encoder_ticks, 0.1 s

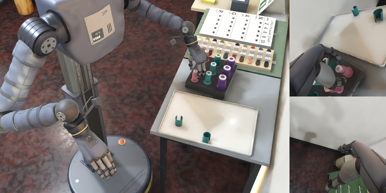R joints -10 41 5 136 31 -84 25, 405 -304 283, 0 0 -100, 100 0 0, 96, tips 15 -12 123, 21 106 124, 4 106 125, -13 107 122, -28 104 102. L joints -44 29 29 110 64 -47 -39, 277 442 112, 1 -1 -100, -97 23 -1, 51, tips 15 -14 124, 24 -79 125, 6 -79 125, -10 -42 60, -21 -39 54. Torso joints 916. Base. Camera 946 -647 1234, -48 50 -72, 74 67 -3
1934,2509,2106,3600,2396,1089,2335,96,15,-12,123,21,106,124,4,106,125,-13,107,122,-28,104,102,1551,2382,2383,3295,2780,1514,1609,51,15,-14,124,24,-79,125,6,-79,125,-10,-42,60,-21,-39,54,916,0,0,2048

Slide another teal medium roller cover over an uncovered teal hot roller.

1932,2509,2108,3598,2397,1092,2334,96,15,-12,123,21,106,124,4,106,125,-13,107,122,-28,104,102,1553,2355,2395,3387,2692,1464,1722,55,15,-12,124,24,-82,125,6,-82,125,-10,-40,64,-22,-39,56,916,0,0,2048
